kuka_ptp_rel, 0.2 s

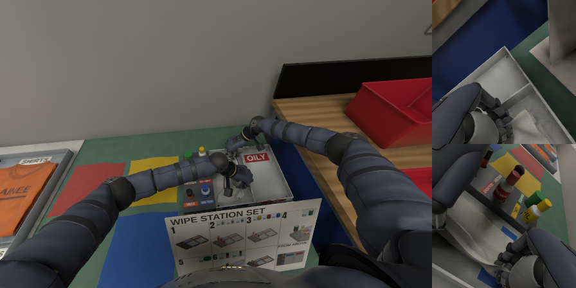R joints 65 34 -91 64 112 -54 -75, 566 -163 39, 0 -7 -100, 1 100 -7, 0, tips 16 38 124, 22 51 126, 4 51 126, -12 47 122, -27 49 109. L joints 51 5 -85 81 63 -49 -19, 405 -163 40, 0 0 -100, 0 100 0, 0, tips 14 -39 123, 20 -52 125, 5 -51 124, -12 -47 121, -28 -49 109. Torso joints 802. Base. Head -8 50. Camera 126 -11 689, 64 -9 -77, -14 -99 0

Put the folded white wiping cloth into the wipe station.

R: PTP_REL {A1 -0.52, A2 0.08, A3 0.20, A4 -0.97, A5 -0.02, A6 -0.28, A7 -1.10}
L: PTP_REL {A1 -0.36, A2 -1.41, A3 -0.33, A4 -2.06, A5 -0.02, A6 0.70, A7 -0.56}
